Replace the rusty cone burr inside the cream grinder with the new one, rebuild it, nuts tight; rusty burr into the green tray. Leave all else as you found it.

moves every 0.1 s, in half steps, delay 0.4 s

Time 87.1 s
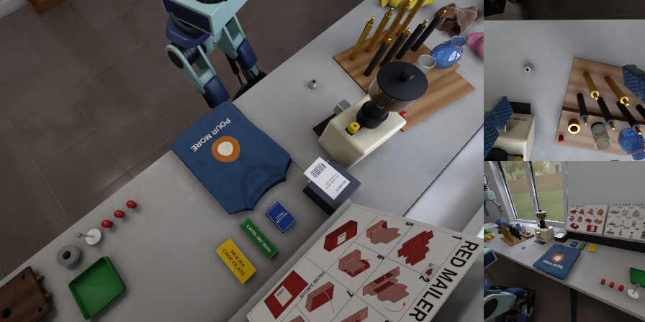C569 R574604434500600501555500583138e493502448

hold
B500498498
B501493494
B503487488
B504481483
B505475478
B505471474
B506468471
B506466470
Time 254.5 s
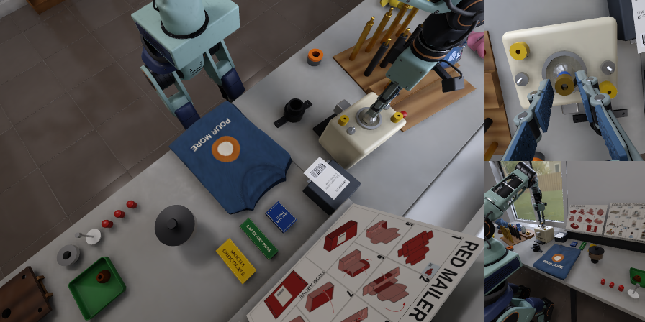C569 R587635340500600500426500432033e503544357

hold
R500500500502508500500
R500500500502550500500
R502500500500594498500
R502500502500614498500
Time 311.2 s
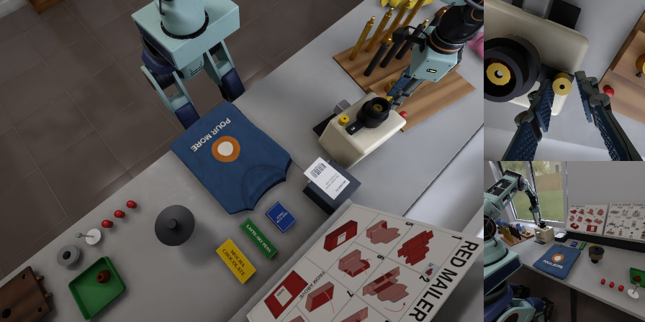C569 R602641350500600500522500598032e519548373

R500500500500382502500
R500500500500382502500
R500500498500382500500
R500502500500382500500
R498502500500380502500
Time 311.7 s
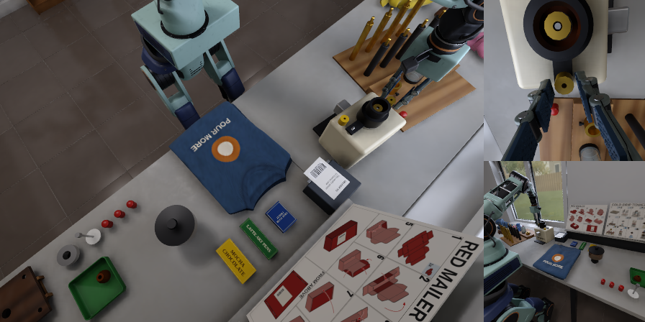C569 R602641350500600500421500562032e517551368

R500500500500390502500e495516483
R500500498500432500500
hold
R500498500500498500500
R500498500
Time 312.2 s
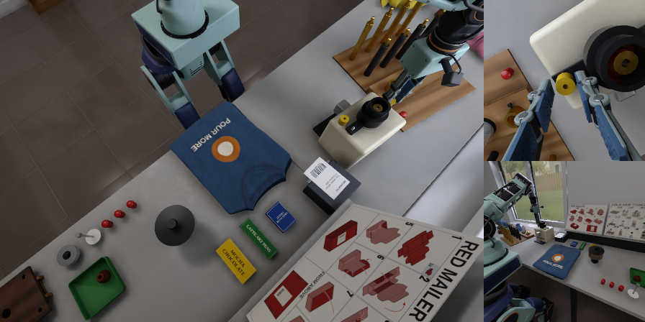C569 R602641350500600500406500466032e516554364

R500500500500500500478
hold
hold
hold
hold
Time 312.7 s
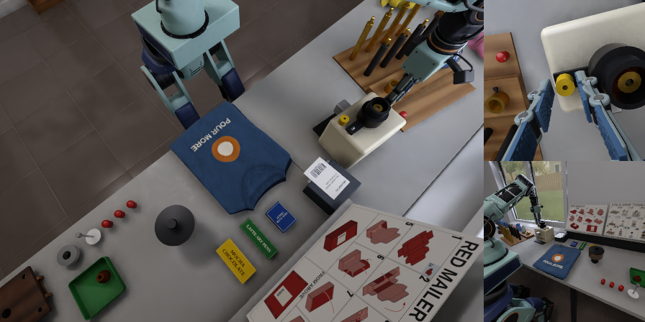C569 R602641350500600500420500439032e516555362

hold
R502500500500508500500
R502500502500542500500
R502500502500580498500
R502500502500598498500
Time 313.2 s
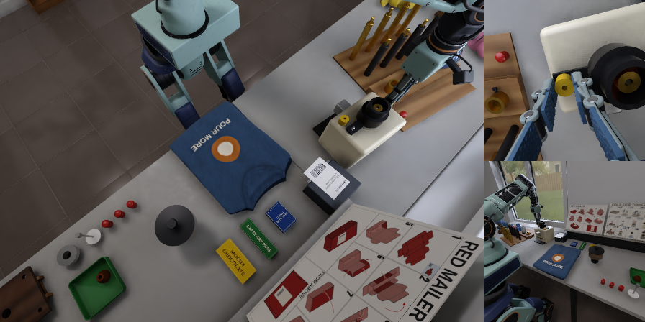C569 R601641350500600500420500439023e515555362

R502500502500600498500
R502500502500602498500
R503500505500604498500
R503498505500602498500
R503498505500604498500e504494511
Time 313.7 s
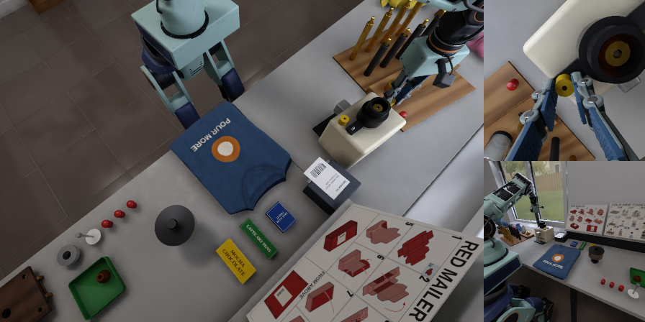C569 R601641350500600500400500494022e516553364

R503498505500602498500
R505498505500602498500
R505498505498600498500
R505498505498604498500
R506498503498604498500
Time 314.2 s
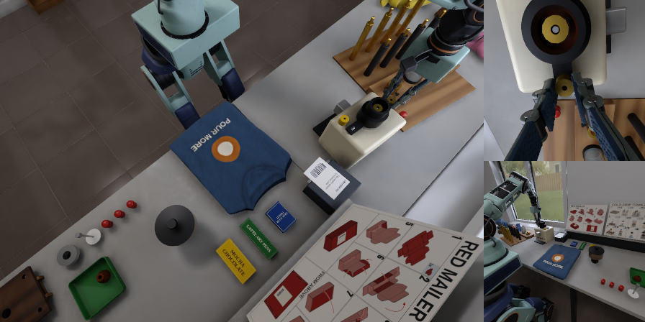C569 R601641350499600500439499579022e518551368

R506498503498602498500
R506498503498602498500
R506498503498602498500
R505498505498604498500
R505498505498600498500
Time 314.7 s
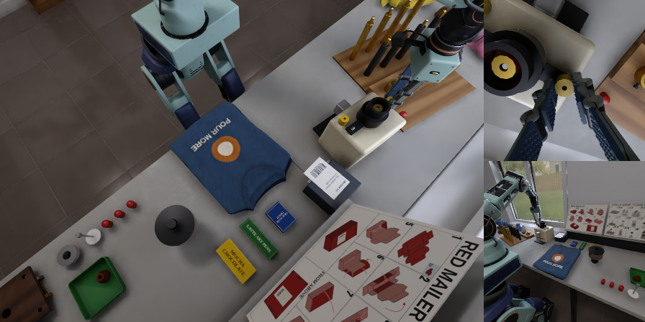C569 R601641350498600501529500596022e520549372

R506498503498578498500
R506498503498558498500
R504498503498550498500
R504498503500546498500
R503498505500546500500e502500502
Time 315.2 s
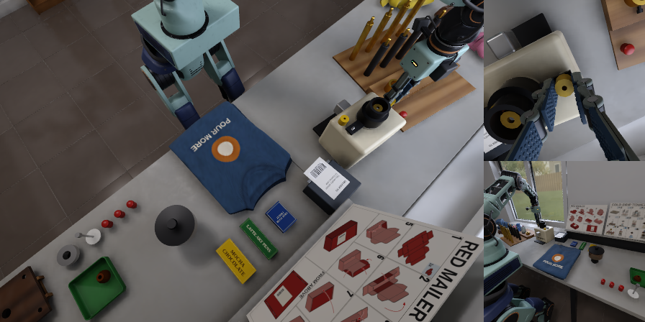C569 R601641350499600501594500535022e521548377

R503498505500546500500
R503498505500546498500
R503498505500546498500
R503498505500546498500
R503498505500546498500
